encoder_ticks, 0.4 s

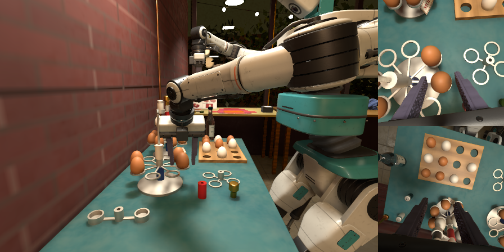R joints 115 55 -98 102 -74 100 -133, 441 -280 308, 0 0 -100, 0 100 0, 56. L joints 77 36 -90 87 -84 62 -41, 508 81 92, 1 -42 -91, -100 -4 0, 59. Torso joints 291. Base. Camera 483 698 339, 1 -98 -21, -100 0 -1
3354,2673,935,3209,1211,3181,540,56,2924,2462,1020,3038,1097,2754,1576,59,291,0,0,2048

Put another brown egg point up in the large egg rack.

3354,2673,935,3209,1211,3181,540,56,2961,2478,1054,3081,1128,2784,1607,59,291,0,0,2048
